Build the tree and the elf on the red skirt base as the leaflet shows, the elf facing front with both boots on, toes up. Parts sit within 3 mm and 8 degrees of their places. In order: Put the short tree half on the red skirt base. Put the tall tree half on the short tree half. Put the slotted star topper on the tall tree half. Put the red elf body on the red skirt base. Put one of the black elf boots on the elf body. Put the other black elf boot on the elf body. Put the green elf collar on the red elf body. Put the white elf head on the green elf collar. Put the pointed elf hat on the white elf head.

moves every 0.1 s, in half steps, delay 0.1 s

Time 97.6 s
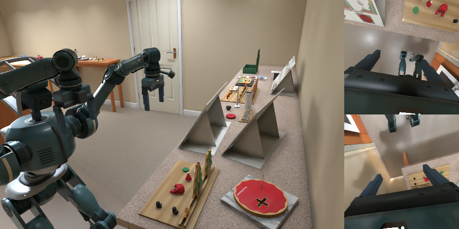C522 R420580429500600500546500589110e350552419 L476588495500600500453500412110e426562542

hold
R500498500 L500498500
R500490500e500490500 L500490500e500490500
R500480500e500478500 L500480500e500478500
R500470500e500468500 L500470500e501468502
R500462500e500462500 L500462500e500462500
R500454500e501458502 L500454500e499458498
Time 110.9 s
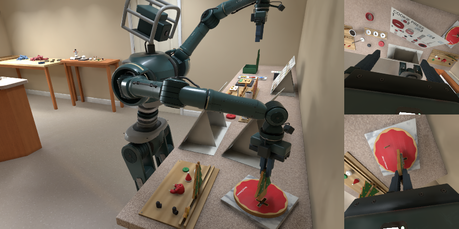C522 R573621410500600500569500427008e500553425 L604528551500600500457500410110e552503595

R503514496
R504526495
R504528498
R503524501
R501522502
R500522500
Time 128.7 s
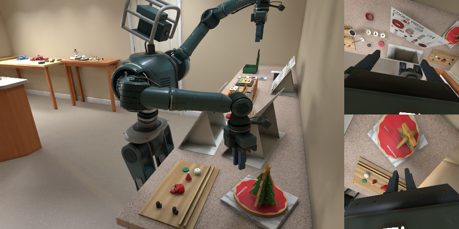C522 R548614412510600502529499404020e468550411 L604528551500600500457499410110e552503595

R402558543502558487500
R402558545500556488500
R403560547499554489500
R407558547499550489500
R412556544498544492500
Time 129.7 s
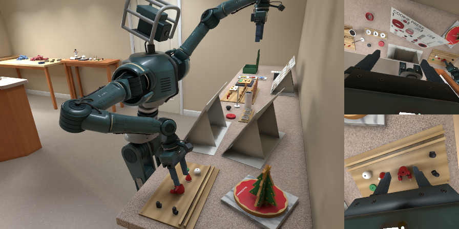C522 R504641432524596486451500413060e423565415 L604528551500600500457499410110e552503595

hold
R500500500
hold
hold
R498516501
R498532501500502500500
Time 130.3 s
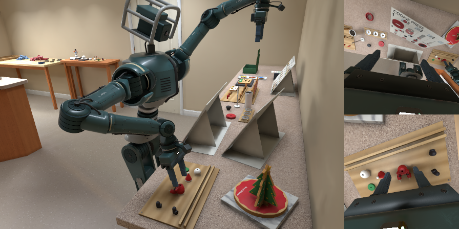C522 R503642432524596486451500413060e423565415 L604528551500600500457500410110e552503595

R499542503
R498540501
R498532501
R498522501
R500512500
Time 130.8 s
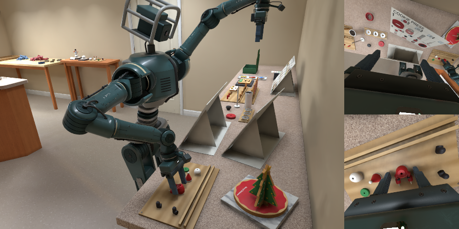C522 R503652433524596486450500413060e428565413 L604528551500600500457500410110e552503595

R500504500500500500479
hold
hold
hold
hold
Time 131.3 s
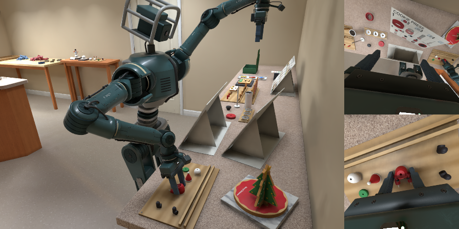C522 R503653433524596486450500413042e429565413 L604528551500600500457500410110e552503595

hold
R500498500500500500497
R500484500
R504472500
R519470497500502500500
R542472493
R571470488500506500500
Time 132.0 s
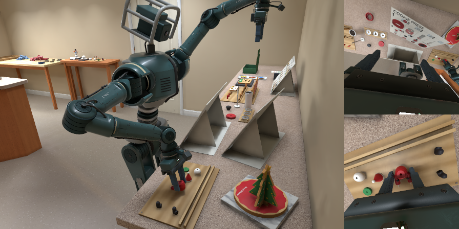C522 R504648432524596486450500414042e428565413 L604528551500600500457500410110e552503595

R595464486500510500500
R612458488500514500500
R620454491500516500500
R621452492499516498500
R621452495499516498500
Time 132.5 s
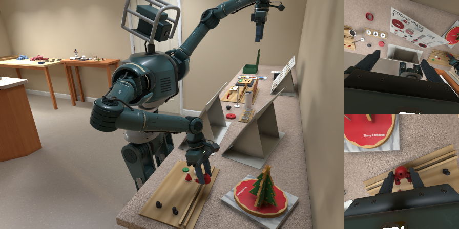C522 R530638429522596484441500419042e453562409 L604528551500600500457500410110e552503595

R622454497500516500500
R622456497500516500500
R620462498499514498500
R612470500499512498500
R590488498
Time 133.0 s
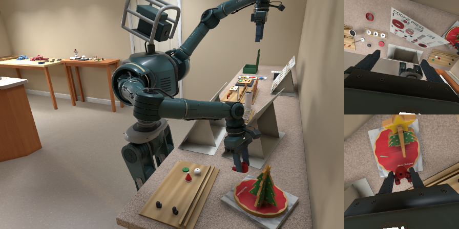C522 R563626429519596481430500429042e483558415 L605528551500600500457500410110e552503595

R564502496497502499500
R534508495
R514506497499500498500
hold
hold
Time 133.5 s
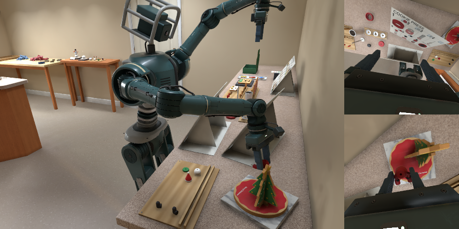C522 R579626428519596480427500431042e496559422 L605528551500600500457500410110e552503595

hold
hold
R499510498
R499518498
R500524500
R501528502e507502505
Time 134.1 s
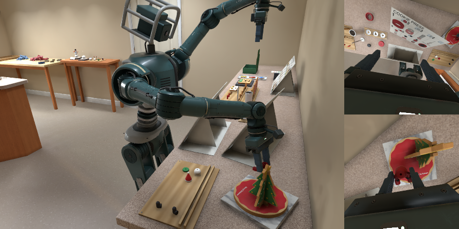C522 R579628428519596480427500431042e496560422 L604528551500600500457500410110e552503595

R498538501e506508503
R500546500e505524504
R500552500e510526506
R500552500e511524508
R500544500e507522505 Le501498502
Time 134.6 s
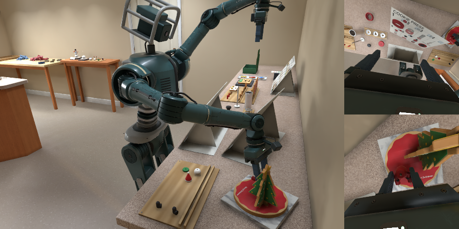C522 R579640428519596480427500431042e498564423 L604528551500600500457500410110e552503595

R500536500
R500522500
R500510500
hold
hold
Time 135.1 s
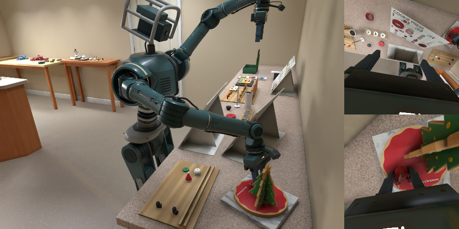C522 R579647428519596480427500431042e499569424 L604528551500600500457500410110e552503595

hold
R500500500500500500514
hold
hold
hold
R498492501
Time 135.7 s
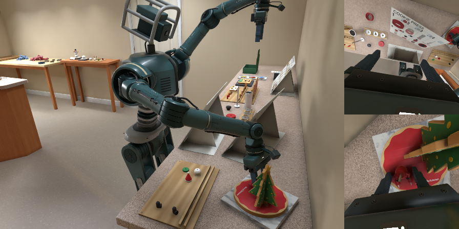C522 R579647428519596480427500431056e499569424 L604528551500600500457500410110e552503595

R497476504
R490470508
R478476514497500499500
R457482517495498496500
R429486516495498496500
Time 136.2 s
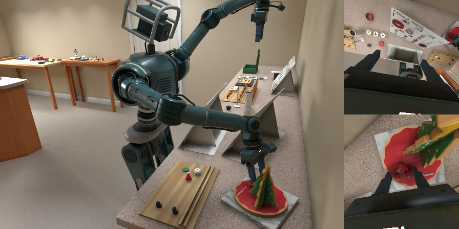C522 R575641431520596479428500431056e497566422 L605528551500600500457499410110e552503595

R404490505494500494500
R390494488492498493500
R383496471492498493472
R384498459493498492500e372496468
R384500452493498492500e366498481
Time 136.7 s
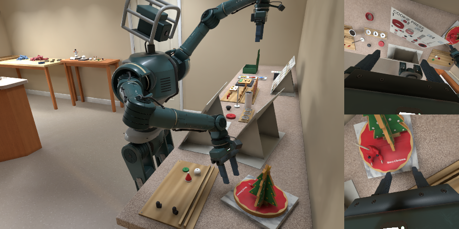C522 R548639428527592473429500430051e473563411 L604528551500600500457499410110e552503595

R386502447492498493500e359504493
R388502446492498493500e356508509
R390502446494498494500
R392506450495498496500
R393510456495500496500
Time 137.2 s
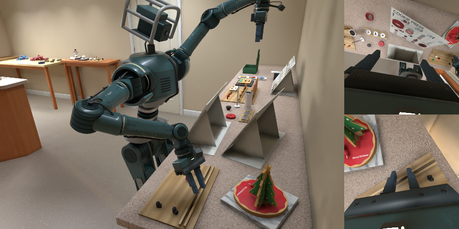C522 R517639413534588467430501428028e434564411 L604528551500600500457499410110e552503595

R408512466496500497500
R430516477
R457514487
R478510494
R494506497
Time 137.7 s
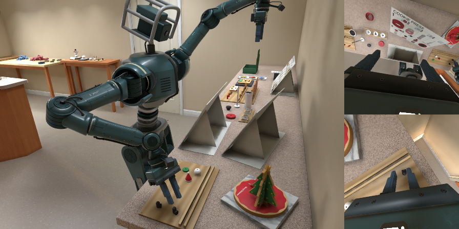C522 R498642406536587465430500428028e409565423 L604528551500600500457499410110e552503595

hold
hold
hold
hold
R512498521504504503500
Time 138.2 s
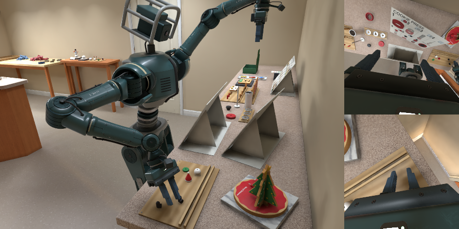C522 R497643406536587465430500428028e409564423 L604528551500600500457500410110e552503595

R521496543506508506500
R523496554506508506500
R519500551506506506500
R509504534
R503504514
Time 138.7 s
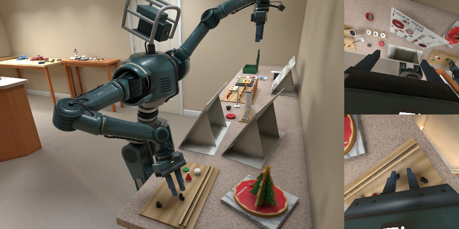C522 R502643417530590468427500432028e417565418 L605528551500600500457500409110e552503595

hold
R501500502
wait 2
R507500512
R512500525
R510500522500498500500
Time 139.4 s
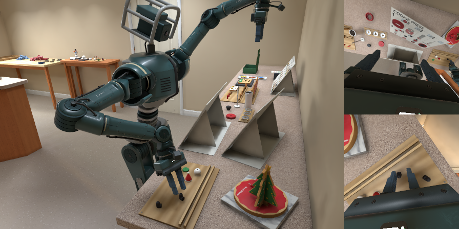C522 R503643419530590468426500432028e420565417 L604528551500600500457500410110e552503595

R503500510
hold
hold
hold
R500516500
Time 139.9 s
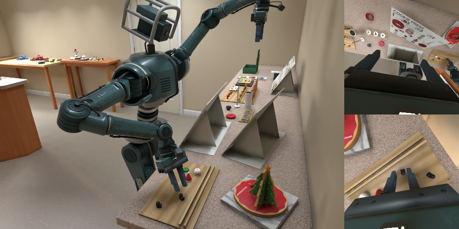C522 R504643422530590468427500432028e422565416 L604528551500600500457500410110e552503595

R500534500500502500500
R500542500
R500540500
R500534500
R500522500
